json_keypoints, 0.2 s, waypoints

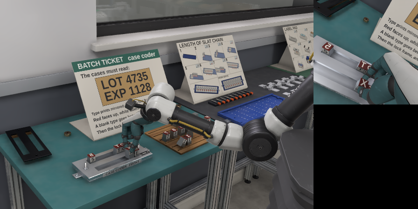R 577 -259 50, 5 22 -97, 76 -64 -11, 5, tips 15 33 124, 15 61 125, 7 45 63, -11 43 56, -22 42 51. Base. Camera 335 744 637, 14 -91 -38, -98 -17 5
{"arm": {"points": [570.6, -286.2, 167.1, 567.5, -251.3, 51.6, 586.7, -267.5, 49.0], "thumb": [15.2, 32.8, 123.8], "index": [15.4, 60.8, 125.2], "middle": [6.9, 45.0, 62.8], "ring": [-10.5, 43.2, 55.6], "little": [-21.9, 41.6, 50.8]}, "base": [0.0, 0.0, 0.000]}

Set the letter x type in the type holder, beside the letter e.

{"arm": {"points": [560.0, -279.2, 164.8, 566.2, -252.0, 47.7, 581.5, -264.9, 47.2], "thumb": [17.2, 51.7, 116.9], "index": [18.7, 41.2, 117.4], "middle": [6.9, 45.1, 62.8], "ring": [-10.8, 43.6, 55.3], "little": [-21.4, 41.6, 50.8]}, "base": [0.0, -0.1, 0.000]}
